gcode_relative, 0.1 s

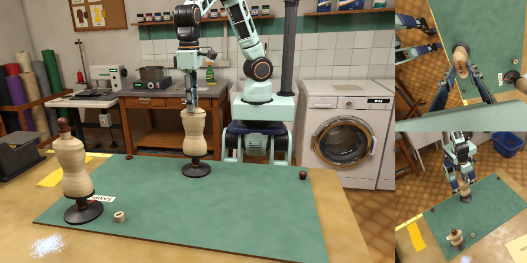R 436 -201 265, 0 0 -100, 100 0 0, 33. Base. Camera 1316 48 517, -90 -24 -36, -24 97 -5

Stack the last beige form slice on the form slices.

G91 G1 X0.0 Y0.0 Z0.0 A0.0 B0.0 C0.0 S53.6
